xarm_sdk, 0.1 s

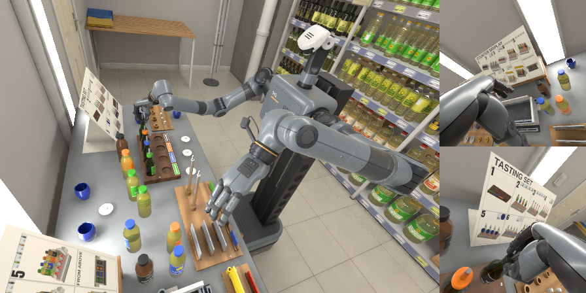R 690 -311 163, 3 0 -100, 70 -71 2, 16, tips 17 30 123, 25 64 125, 6 62 124, -13 42 57. L 558 377 378, 0 0 -100, -91 -42 0, 96, tips 17 13 122, 29 -106 123, 6 -107 125, -18 -107 121. Base. Camera 769 637 815, -39 -66 -64, -91 37 17
right.set_servo_cartesian([690.0, -310.6, 162.7, 179.0, -1.3, 44.4])
right.set_gripper_position(145)
right.move_thumb(17.2, 30.0, 123.3)
right.move_index(25.0, 63.6, 124.5)
right.move_middle(5.6, 62.3, 124.4)
right.move_ring(-13.5, 42.0, 56.8)
left.set_servo_cartesian([558.4, 377.4, 377.7, -180.0, 0.0, -65.3])
left.set_gripper_position(850)
left.move_thumb(16.9, 12.7, 122.0)
left.move_index(29.1, -106.0, 123.5)
left.move_middle(5.6, -106.9, 124.6)
left.move_ring(-18.0, -107.0, 121.0)
base.move(0.0, 0.0, 0.0)

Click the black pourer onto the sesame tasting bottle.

right.set_servo_cartesian([689.7, -309.6, 157.5, 179.0, -1.3, 44.4])
right.set_gripper_position(13)
right.move_thumb(19.0, 48.6, 117.4)
right.move_index(24.0, 53.8, 121.6)
right.move_middle(5.6, 52.6, 120.5)
right.move_ring(-13.2, 41.3, 57.2)
base.move(-0.1, 0.0, 0.0)
